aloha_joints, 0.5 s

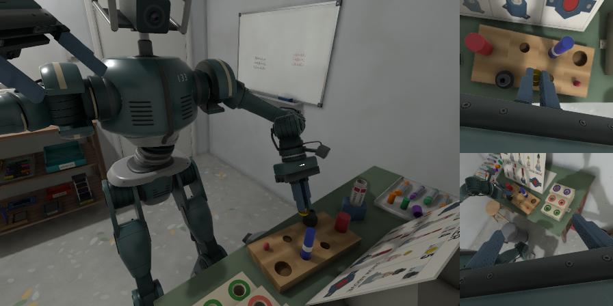R joints 82 68 -22 126 -65 92 27, 335 -211 449, 47 57 -68, 68 -72 -13, 110. L joints 44 53 -48 124 -132 86 46, 467 216 118, 48 -8 -88, -16 -99 0, 11. Torso joints 384. Base. Camera 738 -234 496, -72 55 -43, 60 80 2
[0.766, 0.928, -0.835, 2.159, -2.300, 1.500, 0.809, 0.10, 1.432, 1.185, -0.390, 2.194, -1.134, 1.614, 0.470, 1.00, 0.384, 0.000, 0.000, 0.000]

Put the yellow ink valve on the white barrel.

[0.759, 1.149, -0.680, 2.073, -2.138, 1.460, 0.784, 0.08, 1.433, 1.184, -0.390, 2.194, -1.134, 1.614, 0.470, 1.00, 0.384, 0.000, 0.000, 0.000]
